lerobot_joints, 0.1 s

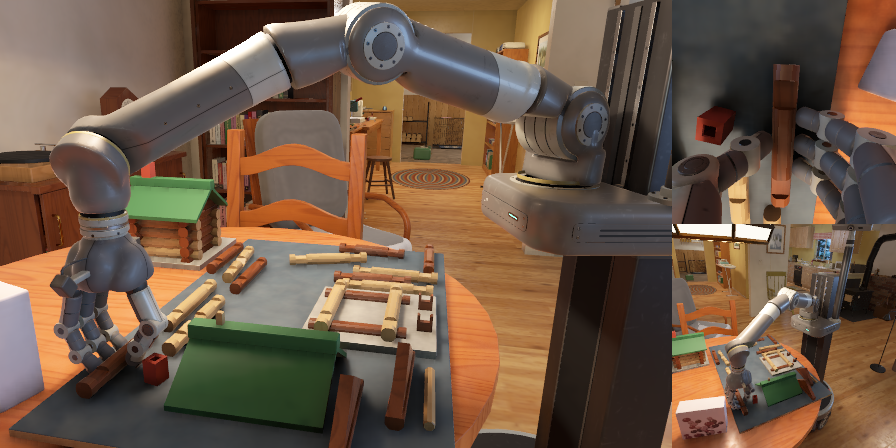R joints -20 68 -10 51 -10 73 5, 769 197 39, 0 0 -100, 97 -25 0, 20, tips 0 -23 175, 30 20 178, 0 20 178, -30 20 178. Torso joints 731. Base. Camera 497 832 404, -5 -96 -27, -100 5 2
{"j1.pos": -19.8, "j2.pos": 67.6, "j3.pos": -9.8, "j4.pos": 51.4, "j5.pos": -10.1, "j6.pos": 72.7, "j7.pos": 5.4, "grip.pos": 13, "thumb_x.pos": 0.0, "thumb_y.pos": -23.2, "thumb_z.pos": 175.3, "index_x.pos": 30.3, "index_y.pos": 19.5, "index_z.pos": 177.5, "middle_x.pos": 0.0, "middle_y.pos": 19.6, "middle_z.pos": 177.8, "ring_x.pos": -30.3, "ring_y.pos": 19.9, "ring_z.pos": 177.7, "t1.pos": 730.7, "forward.pos": 0.0, "left.pos": 0.0, "turn_left.pos": 0.0}

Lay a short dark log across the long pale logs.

{"j1.pos": -20.0, "j2.pos": 65.2, "j3.pos": -10.0, "j4.pos": 52.4, "j5.pos": -10.7, "j6.pos": 74.3, "j7.pos": 4.8, "grip.pos": 2, "thumb_x.pos": 0.0, "thumb_y.pos": -10.3, "thumb_z.pos": 170.8, "index_x.pos": 30.3, "index_y.pos": 14.8, "index_z.pos": 175.7, "middle_x.pos": 0.0, "middle_y.pos": 13.0, "middle_z.pos": 175.8, "ring_x.pos": -30.3, "ring_y.pos": 14.3, "ring_z.pos": 175.7, "t1.pos": 730.9, "forward.pos": -0.1, "left.pos": 0.0, "turn_left.pos": 0.0}
